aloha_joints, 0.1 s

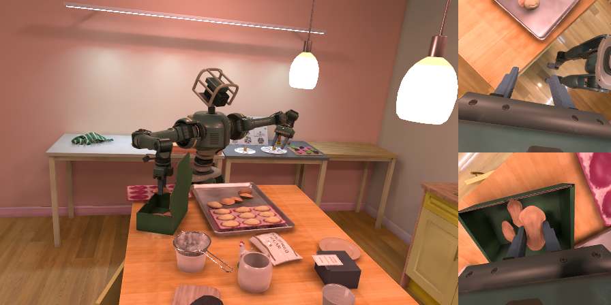R joints 115 87 -106 76 -91 100 133, 371 -612 123, 0 0 -100, -59 81 0, 29. L joints 110 64 -90 108 -53 80 -43, 412 190 229, 0 -55 -84, -100 0 0, 58. Torso joints 486. Base. Camera 1527 -1468 730, -64 71 -28, 72 69 8
[1.915, 1.110, -1.563, 1.878, -0.927, 1.399, -0.755, 0.52, 2.012, 1.515, -1.845, 1.332, -1.585, 1.743, 2.324, 0.26, 0.486, 0.000, 0.000, 0.000]

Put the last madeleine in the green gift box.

[1.915, 1.109, -1.563, 1.878, -0.928, 1.400, -0.754, 0.52, 1.984, 1.542, -1.855, 1.379, -1.582, 1.703, 2.346, 0.26, 0.486, 0.000, 0.000, 0.000]
